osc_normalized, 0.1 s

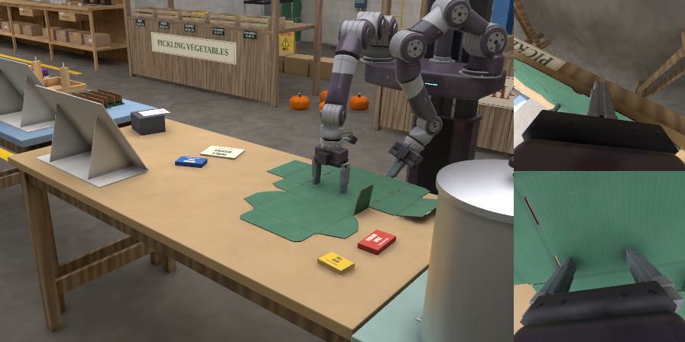R 526 -45 15, 0 0 -100, -1 100 0, 93. L 307 33 -10, 50 -31 -81, 0 94 -35, 0. Base. Camera 1794 865 662, -67 -65 -36, -69 72 0

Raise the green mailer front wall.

[0.000, 0.000, 0.000, 0.000, 0.000, 0.000, -0.99, 0.003, -0.001, 0.045, 0.004, -0.001, 0.000, 1.00, 0.000, 0.000, 0.000]
